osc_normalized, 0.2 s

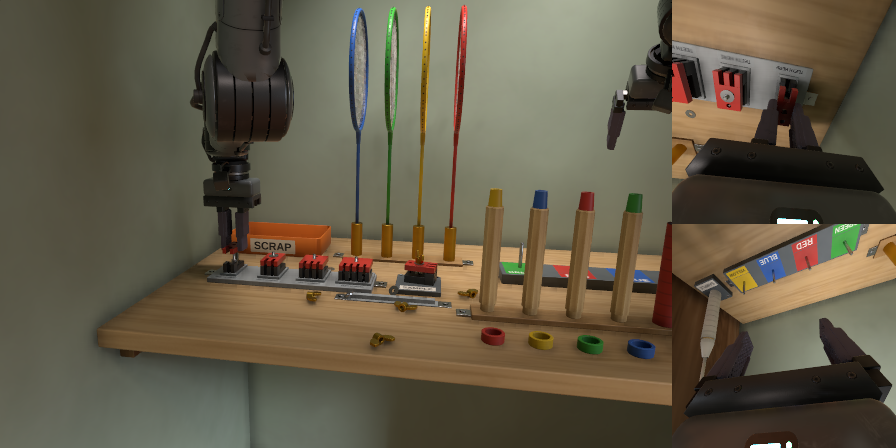R 460 -256 268, 57 -8 -82, 16 99 2, 94. L 443 443 63, 0 0 -100, 0 100 0, 21. Base. Camera -450 80 318, 96 18 -22, 19 -98 1

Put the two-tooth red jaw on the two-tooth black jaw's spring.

[0.000, 0.000, 0.000, 0.000, 0.000, 0.000, -1.00, 0.000, -0.001, -0.043, 0.000, 0.000, 0.000, 1.00, 0.000, 0.000, 0.000]
